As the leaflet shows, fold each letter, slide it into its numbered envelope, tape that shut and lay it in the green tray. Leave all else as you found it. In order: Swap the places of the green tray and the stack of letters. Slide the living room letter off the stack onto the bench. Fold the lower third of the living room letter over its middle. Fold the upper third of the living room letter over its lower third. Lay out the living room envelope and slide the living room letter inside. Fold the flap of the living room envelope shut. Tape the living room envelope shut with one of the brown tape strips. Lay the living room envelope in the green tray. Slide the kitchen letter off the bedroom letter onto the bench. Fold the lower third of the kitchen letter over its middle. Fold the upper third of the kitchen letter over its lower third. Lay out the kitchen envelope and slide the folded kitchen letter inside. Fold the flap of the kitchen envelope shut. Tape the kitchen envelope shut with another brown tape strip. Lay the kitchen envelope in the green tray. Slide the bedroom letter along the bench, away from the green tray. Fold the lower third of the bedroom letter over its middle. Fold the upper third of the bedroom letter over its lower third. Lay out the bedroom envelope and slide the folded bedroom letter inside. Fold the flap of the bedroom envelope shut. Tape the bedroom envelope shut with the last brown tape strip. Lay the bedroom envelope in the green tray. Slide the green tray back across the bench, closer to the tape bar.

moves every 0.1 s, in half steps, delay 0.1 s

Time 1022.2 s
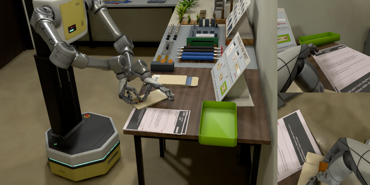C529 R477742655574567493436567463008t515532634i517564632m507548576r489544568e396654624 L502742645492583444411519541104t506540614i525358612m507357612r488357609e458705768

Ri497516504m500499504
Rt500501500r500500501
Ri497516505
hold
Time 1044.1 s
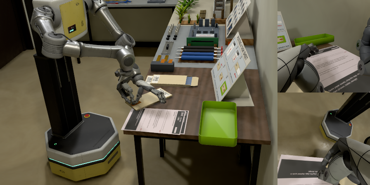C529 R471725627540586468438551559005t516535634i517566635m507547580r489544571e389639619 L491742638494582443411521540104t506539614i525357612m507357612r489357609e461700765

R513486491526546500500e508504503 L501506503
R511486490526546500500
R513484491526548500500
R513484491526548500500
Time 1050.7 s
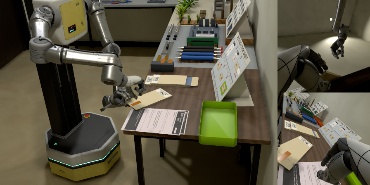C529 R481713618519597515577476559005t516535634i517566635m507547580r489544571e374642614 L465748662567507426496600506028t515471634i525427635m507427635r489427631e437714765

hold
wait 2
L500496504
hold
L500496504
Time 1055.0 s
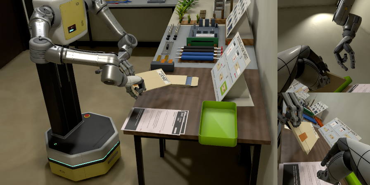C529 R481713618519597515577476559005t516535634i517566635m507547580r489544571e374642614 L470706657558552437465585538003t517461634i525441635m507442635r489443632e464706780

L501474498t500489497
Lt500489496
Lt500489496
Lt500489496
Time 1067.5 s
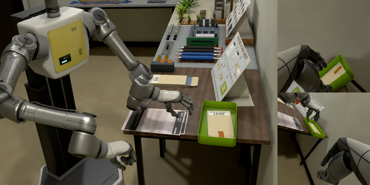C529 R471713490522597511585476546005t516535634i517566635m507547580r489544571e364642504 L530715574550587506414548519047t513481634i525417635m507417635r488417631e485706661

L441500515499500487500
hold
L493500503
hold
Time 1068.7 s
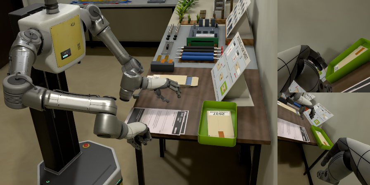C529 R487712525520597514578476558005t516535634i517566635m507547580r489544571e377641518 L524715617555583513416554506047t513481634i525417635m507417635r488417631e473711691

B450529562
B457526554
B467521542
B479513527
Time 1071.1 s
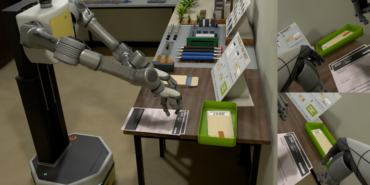C529 R522717581503600493598499521012t515531634i516570635m507547580r489544571e418625562 L516726636511598484404514523094t510504634i525393636m507394636r488394631e458703732

R543524515520542472500 L500532422478532531500t499510496i500491497m500489497r500489497e520470472
R540526516523540472500 L500544433478528527500t499510495i500488494m500490495r500489495e505482465
R536534514523538472500 L500554460485516516500t499513494i500487493m500489493r500491494
R530546512519534474500 L500554486491506506500t499512494i500487492m500489492r500489493
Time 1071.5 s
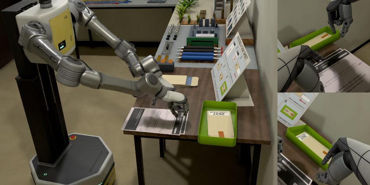C529 R532723584519598505598482490012t515531634i516570635m507547580r489544571e416646562 L515734619486595471409499542104t508516630i525383633m507380632r488380627e462697727

R516558508512522481500 L497536501t499512494i500487490m500489491r500489492
R507560504 L498512503t499509493i500488488m500489491r500489492
R501540503 Lt499512491i500487488m500489491r500490491
Lt499511491i500488488m500489490r500490491
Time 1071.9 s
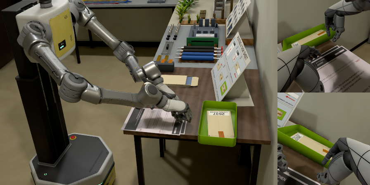C529 R536733585529595509594474476012t515531634i516570635m507547580r489544571e414668567 L515740618484594470410499543104t507528625i525370623m507368622r488368619e460699725

Lt499507494r500492492
Li500496496
hold
hold
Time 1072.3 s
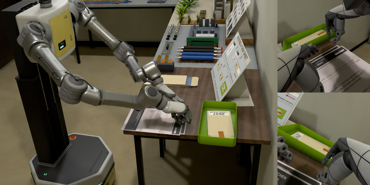C529 R536735585530595509593473476012t515531634i516570635m507547580r489544571e414670568 L515741618484594469410499543104t506539615i525358612m507357612r488357609e460699725

R502512508 L503514507
R506526513 L505528510500498500500
R507532511 L504534512
R505530508 L502532508
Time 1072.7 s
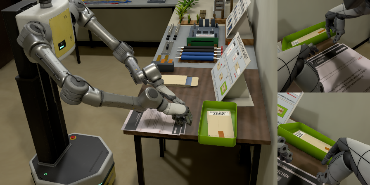C529 R537739587530595509593473476012t515531634i516570635m507547580r489544571e414672569 L515745619484594469409499542104t506539615i525357612m507357612r488357608e460699725

R500528504 L500528504
R498524503 L498522503
R498512503 L498512503
L498508506
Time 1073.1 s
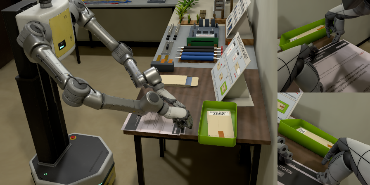C529 R537744587530595509593473476011t515531634i516570635m507547580r489544571e415677573 L516749620485594469409499542104t506539615i525357612m507357612r489356608e458701725

L497508524r500501501
L494508546t500500499
Rt499498501 L493508567m499501501r499502502e502520563
Rt499497501 L493508574
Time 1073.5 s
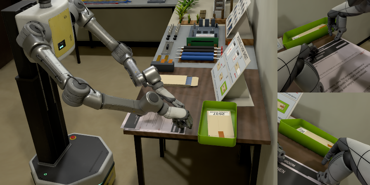C529 R537744587530595509593473476010t516532634i516570635m507547580r489544571e415677573 L515750624485594470409499542104t506539614i525357612m507356611r490355607e457703729

L492508580
Rt499496501 L491508582m499502501r498503502
L489508581m498502501
L489508581
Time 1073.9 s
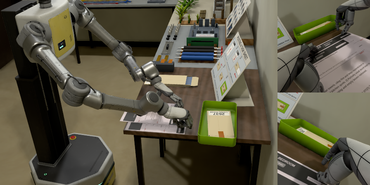C529 R537744587530595509593473476010t516532634i516570635m507547580r489544571e416677573 L513750641485594469409499542104t506539614i525357612m507357612r489357608e457707744

Rt499495501 L489508581
L491508582e489502576
L490508583
L490508583m500501501
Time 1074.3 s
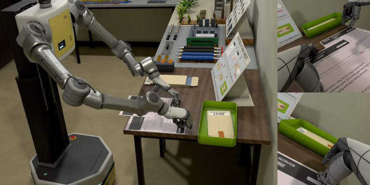C529 R537744587530595509593473476010t516532634i516570635m507547580r489544571e416677573 L512750657485594469409499542104t506539614i525357612m506357612r489357608e454708759

R499506502t499494501 L489508581
L489508581
Rt499494502 L489508576r498502502
L490508567
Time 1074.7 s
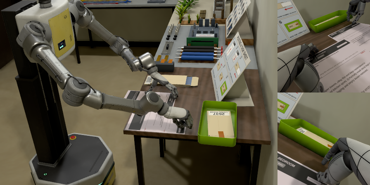C529 R537744587530595509593473476011t515532634i516570635m507547580r489544571e416677573 L510750671485594469409499542104t506539614i525357612m507357612r489357608e451708774

Rt499494502 L494508543
Rt499493501 L496508521
hold
Lr498503503
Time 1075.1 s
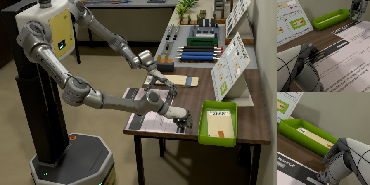C529 R537744587530595509593473476010t515532635i516570635m507547580r489544571e416677573 L509750679485594469409499542104t506539615i525357612m507357612r489356608e448707782

Rt499493501 Lt500501499
R496504500t498491501i500501500e502498501 L501504503
R485484493t498487500i500505500 L509488501498496499500
R469462490499500497500t497482500i500508500 L522470500493490496500m499500500r498503502
R440450509496500491500t498489499i500508500 L539464494488482490500r499501500e498510485
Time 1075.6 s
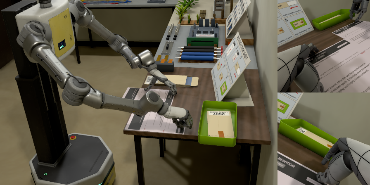C529 R536743587530595509593473476017t514526635i516572635m507547580r489544571e415675572 L510749680486594469409500541104t506539614i525357612m506358613r488358610e448707782

R415452541492502483500t500500499 L556470490485474483500t500501500m500499499r501498498e489522469
R401470570489504476500t501505500 L564480489484470480500t500500501e482530453
R401484589488506474500e418576502 L564488489486472481500t500500499
R400494598488506471500e426584519 L543508492490480486500t500501499
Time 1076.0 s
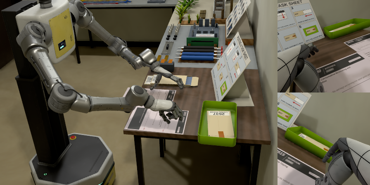C529 R524734591538593504590464476029t513518634i516579635m507547580r489544571e399680563 L519744678498592460405510528104t506539615i525357612m506357612r488358609e446711777

R402494599486506470500e434582529 L521526497
R401496600486506470500t500501500e439582540 L504524500498496496500
R401496600486506470500e445576546
R402498601486506470500e450574553
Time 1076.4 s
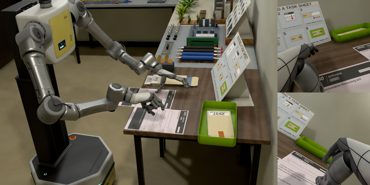C529 R502732612558581492578442477026t514521634i516580635m507547580r489544571e384696568 L528745676509589455403518516104t506540614i525357612m506357612r488357608e443714772

R403498600488506471500e455570556
R403498600488506471500e459564561
R403498600486506470500e463560566
R407502597487506473500e468554570
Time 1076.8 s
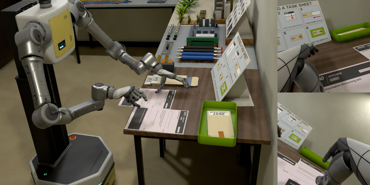C529 R482730632573566482563425480025t514522634i516580635m507547580r489544571e374711579 L528746676509589455403517516104t506540614i525357612m506357612r488357608e444714772

R411510595489506476500e469550571
R418516592491506480500e473546573
R422520590494506484500e474542574
R424524589495504485500e476538575
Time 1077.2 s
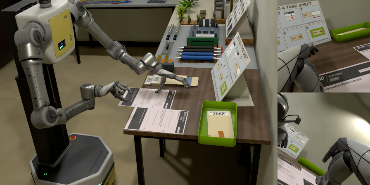C529 R464731651582551473548414484025t514522634i516580635m507547580r489544571e367721594 L528746676509589455403517516104t506540614i525357612m506357612r488357608e444714772

R428528587496504488500e478532576
R448542578496504491500
R473554566497502493500
R507558545
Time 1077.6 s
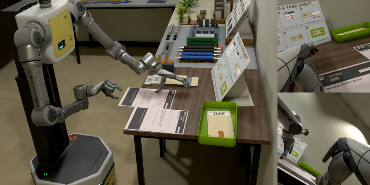C529 R450737668585542469540409485025t514522634i516580635m507547580r489544571e362728609 L528745676509589455403517516104t506540614i525357612m506357612r488357608e444714771

R533552523
R552530504
R555508492
R542478489
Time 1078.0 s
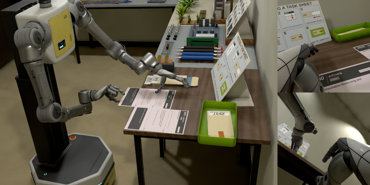C529 R456747674586540468538408486025t514522634i516580635m507547580r489544571e367730618 L528746676509589455403517516104t506540614i525357612m506357612r488357608e444714771

R523458493
R512444496502500504500
R512440496503500507500e511496486
R520436494505500508500e519494486
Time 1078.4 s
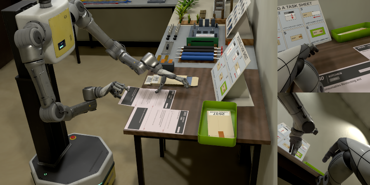C529 R462740673585542468539409486026t514522634i516580635m507547580r489544571e370729616 L528746676508589455403517516104t506540614i525357612m506357612r488357608e444714771

R533436490504500509500
R546444487504500512500
R557452484506500513500
R566464482506500516500
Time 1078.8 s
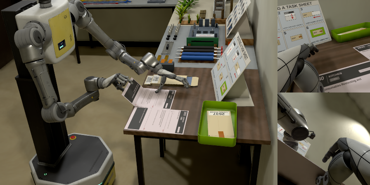C529 R469728671581550470546413483026t514521634i516580635m507547580r489544571e374728614 L528745676508589455403517516104t506540614i525357612m506357612r488357608e444714771

R569476480505500518500t500502499e543490503 Lt500499501
R569492480507500519500e546488503
R571506481507500519500e544488505
R567520481509500520500e538488507
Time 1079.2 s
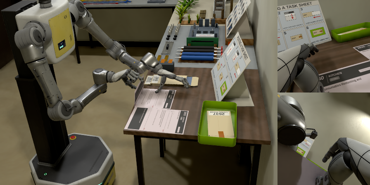C529 R483724667574561472557421479025t514522634i516580635m507547580r489544571e382726615 L528746676509589455403517516104t506540614i525357612m506357612r488357608e444714771

R563530483509500520500t500501500e534490510
R553540484508500521500e530490509
R544542487507500519500 L498504499
R524528492504500512500 L508490498
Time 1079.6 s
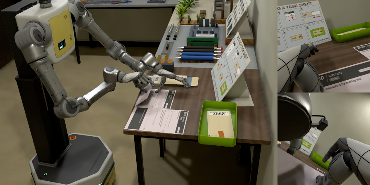C529 R495729664566571476567430475024t514523634i516580635m507547580r489544571e389724617 L528746676509589455403517516104t506540614i525357612m506357612r488357608e444714772

Rt500499501 L520476494
L538478489
L546488487
Rt500499500 L534510491t500501499
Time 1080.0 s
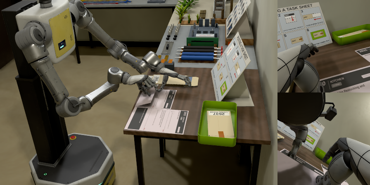C529 R500734663560577477572436474024t514523634i516580635m507547580r489544571e391723617 L532743675510589455403518516104t506539615i525357612m506357612r488357608e447712770

R498500499 L518526495
L504522498
Rt500499500
hold
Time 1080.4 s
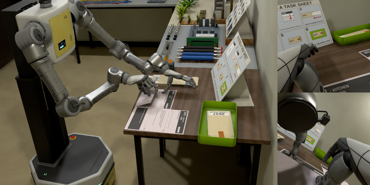C529 R499734663560576477572436474025t514522634i516580635m507547580r489544571e391723617 L538745674509589455403518516104t506540614i525357612m506357612r488357608e449711766

hold
hold
hold
hold
R498500499
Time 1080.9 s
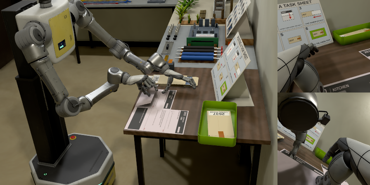C529 R500734663560576477572436474025t514522634i516580635m507547580r489544571e391723617 L538746674508589455403517516104t506540614i525357612m506357612r488357608e450711766

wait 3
R492502483506488509500t501504500i500497500
R486506470512476519500t500503500i500498500 L497506501498500496500t500499500
R481510462514470523500t501508499i501493499m500500499r500500498
R479510466516470524500t501512498i501488498m500500496r500500497e484476417
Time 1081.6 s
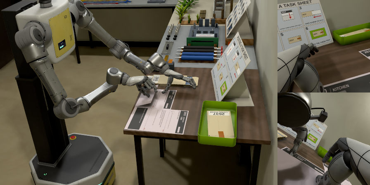C529 R498735660557581485578441477022t514524634i516578635m507547580r489544571e389723611 L538746674508589455403517516104t506540614i525357612m506357612r488357608e450711766

R479510470516470524500t501514497i501486497r500500497e488470414
R478510472516470524500t499496501i499503501m500500502r500500502e493462415
R478510474515470521500t498490502m500500502e496456417
R477512476514470523500t498488502i499509502m500500502
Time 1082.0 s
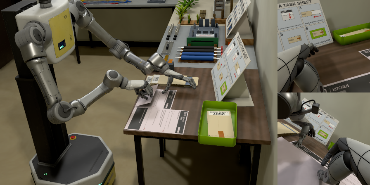C529 R493738655543590505590458490005t516536632i517567633m507547577r489544569e385717594 L538746674508589455403517516104t506540614i525357612m506357612r488357608e450711766

R478514479516470524500t499493501m500500501 Lt500499501
R481514481516470524500t499495500
R487520487512476519500
R495524492509484513500t500498500 L497502501
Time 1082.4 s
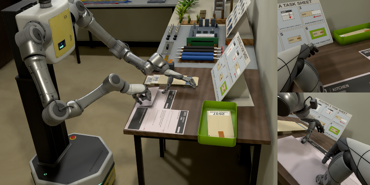C529 R488741651525594522596473506021t514524634i516576635m507547579r489544571e386706579 L537746673508589455403517516104t506540614i525357612m506357612r488357608e450711766

R499518497t500499500 L497482501
R499514497501498503500t500499501 L494462498499498494500
L468456494496494491500
L435466490497490486500t500500499e451536502
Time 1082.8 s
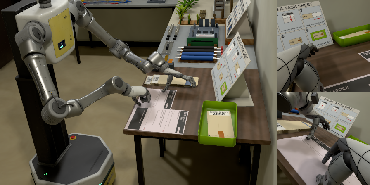C529 R487743651518594528597478513020t514525634i516576635m507547580r489544571e388702575 L537742673510589455403518515104t506539615i525357612m506357612r488357608e450711767

Rt500498501 L410480485496486483500t500501499
L400488482495486482500
L399494481493484481500
L400496482495484482500e395548471
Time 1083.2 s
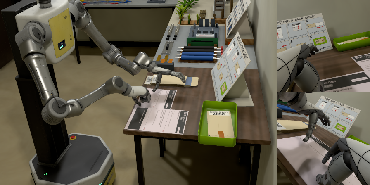C529 R487743650517595528597479513019t515526634i516576635m507547580r489544571e388701574 L524737671521586454404528507104t506539615i525357612m506357612r488357608e435721766

L413498485495486485500e409536475
L432498488496490488500
L462500493
hold
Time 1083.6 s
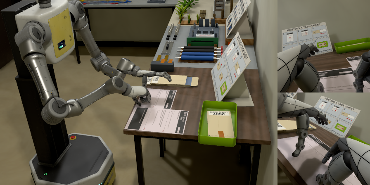C529 R487743650517595528597479513018t515527634i516576635m507547580r489544571e388701574 L504735668537580454408540495104t506539614i525357612m506357612r488357608e416729761

Rt499496501 L498502499500500500500
L499500502
hold
L499500502
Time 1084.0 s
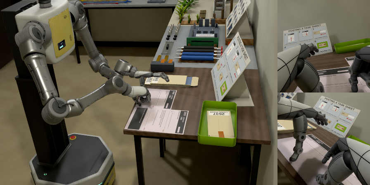C529 R487743650517595528597479513019t515526634i516576635m507547580r489544571e388701574 L503736667538580454409541495104t506539614i525357612m506357612r488357608e414729760

Rt499496501 L502512501
L504522500
Rt499495501 L504528500
L503528502
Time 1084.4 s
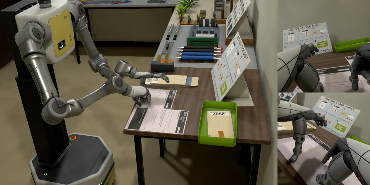C529 R487743650517595528597479513018t515527634i516576635m507547580r489544571e388701574 L503738668538580454409541495104t506539614i525357612m506357612r488357608e413729760

L505518510
L509516523
L511514531e501498529
Rt499493501 L511512538
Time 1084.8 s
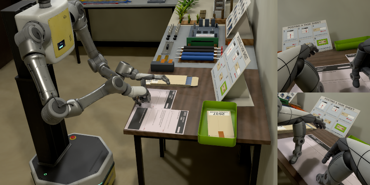C529 R487743650517594528597478513018t515527634i516576635m507547580r489544571e388701574 L504740668537581453408538494104t506540614i525357612m506357612r488357608e413729761

L511512538
L511510538
Rt499493500 L511510538
Rt499492500 L511510538
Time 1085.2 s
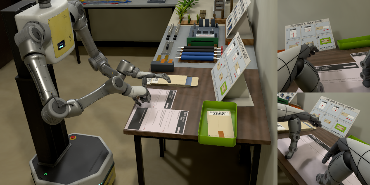C529 R487743650517594528597478513018t515527634i516576635m507547580r489544571e388701574 L505740674536581454407537493104t506540614i525357612m506357612r488357608e414729765

L510510537
L508510536
Rt499492502 L509510539
L509510539e495492537
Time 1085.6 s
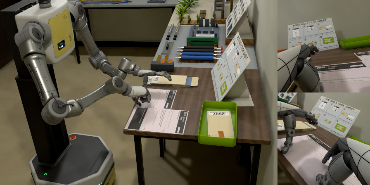C529 R487743650517594528597478513019t515526633i516576635m507547580r489544571e388701575 L507740680536581454407537493104t506540614i525357612m506357612r488357608e413728770

L510510537e495492537
L510510537e493492533
L510510537e491494532
L510510537e491494532
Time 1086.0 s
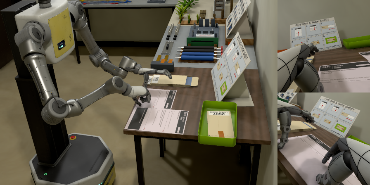C529 R487743650518594528597478513018t515526634i516576635m507547580r489544571e388701574 L508740685536581454408537493104t506540614i525357612m506357612r488357608e414727776

Rt499491501 L508510536e490494531
L508510536e489492529
L507510526e489496521
Le490498512
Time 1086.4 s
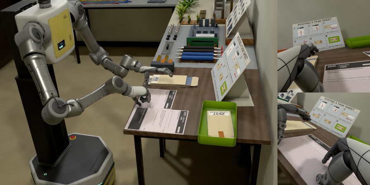C529 R487743650517594528597478513019t515526634i516576635m507547580r489544571e388701575 L509740692536581454407537493104t506540614i525357612m506357612r488357608e413725781

hold
Rt498491502 Lt500499500
R501510498 L502506508
R502492497 L504488509
R508474491t498490501 L508466503
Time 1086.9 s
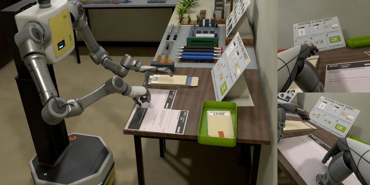C529 R487743650518594528597478513019t515526634i516576635m507547580r489544571e388701575 L510740693536581454407537493104t506539614i525357612m506357612r488357608e413725782

R528472471 L527458479504502493500
R545484448t501505499 L547466456504498498500t500502499e565494454
R547504445t502508499 L563484438504496500500e576492432
R535518456 L572494432506494502500e575490420
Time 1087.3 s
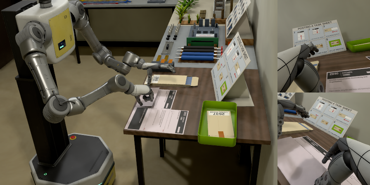C529 R492739646518595527597478513028t513517636i516576635m507547580r489544571e391697571 L514735691538581455408540494104t506537616i525357612m506357612r488357608e421724778

R517528477t501504499 L573498430506492502500e571486410
R504530493 L570500431506492502500
R498520503 L571500429507494504500
L573500430507494504500
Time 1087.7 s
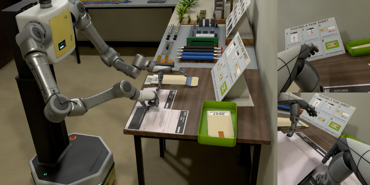C529 R498744639518594528597478513019t515526634i516576635m507547580r489544571e392695571 L531734675539584461408538491104t506539615i525357612m506357612r488357608e435721761

L576502430505492503500e566458411
Rt500497501 L573504433505492503500e573444426
R499512502 L559512448503494502500e560450439
Rt499497501 L542522463503496502500e535466449
